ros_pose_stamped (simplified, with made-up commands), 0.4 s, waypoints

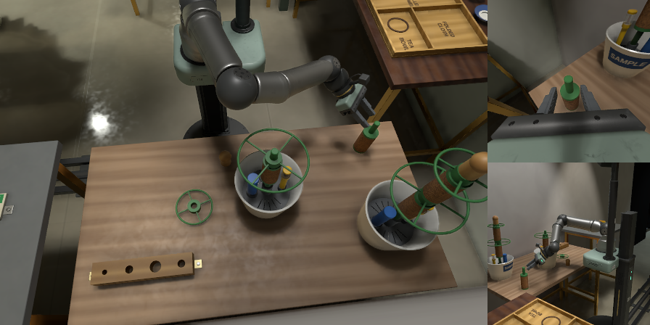R 355 529 163, 50 66 -57, 80 -61 0, 45. Camera 891 48 980, -45 6 -89, 10 99 1
pose: {position: {x: 0.3551, y: 0.5286, z: 0.1628}, orientation: {x: -0.793, y: -0.392, z: -0.417, w: 0.207}}
gripper: {position: 0.0454}

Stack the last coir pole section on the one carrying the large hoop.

pose: {position: {x: 0.3594, y: 0.5321, z: 0.1563}, orientation: {x: -0.794, y: -0.392, z: -0.417, w: 0.208}}
